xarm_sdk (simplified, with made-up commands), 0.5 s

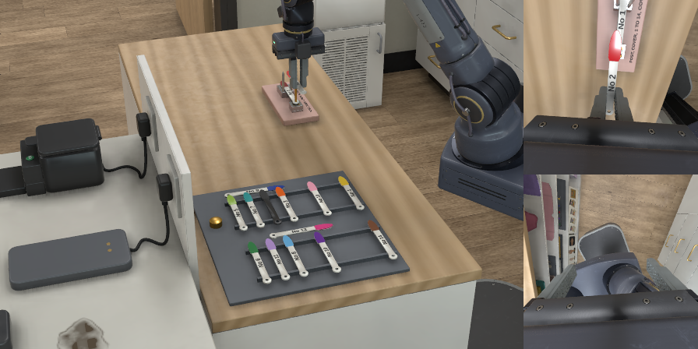R 252 -169 281, 0 0 -100, -31 -95 0, 110. L 497 261 118, -1 0 -100, -55 -84 0, 11. Base. Camera -666 1672 1000, 57 -63 -53, -75 -66 -2
right.set_servo_cartesian([251.6, -169.5, 280.9, -179.9, 0.2, -17.8])
right.set_gripper_position(850)
left.set_servo_cartesian([497.3, 261.1, 117.9, 179.8, 0.2, -33.2])
left.set_gripper_position(87)
base.move(0.0, 0.0, 0.0)

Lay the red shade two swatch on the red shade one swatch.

right.set_servo_cartesian([251.6, -169.9, 280.8, -179.9, 0.2, -17.8])
left.set_servo_cartesian([565.8, 203.9, 108.0, 180.0, -0.1, -33.2])
left.set_gripper_position(64)
